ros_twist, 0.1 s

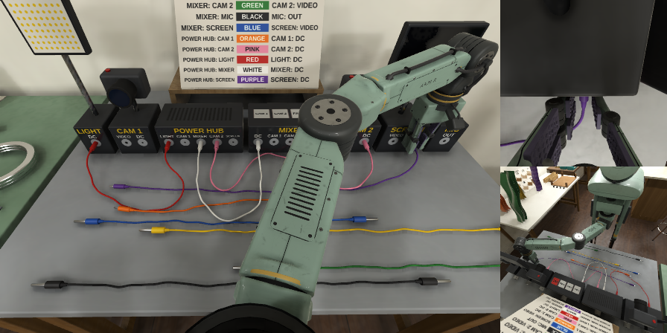R 754 -457 879, 6 -9 -99, 4 -100 9, 21. Base. Head 0 46. Camera 237 0 1321, 70 0 -72, 0 -100 0

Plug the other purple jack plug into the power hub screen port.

twist: {linear: {x: -0.094, y: 0.109, z: 0.076}, angular: {x: 0.02, y: 0.01, z: 0.48}}
gripper: {position: 0.021}
cmd_vel: {linear: {x: 0.000, y: 0.000}, angular: {z: 0.00}}
head: {pan: 0.00, tilt: 0.00}
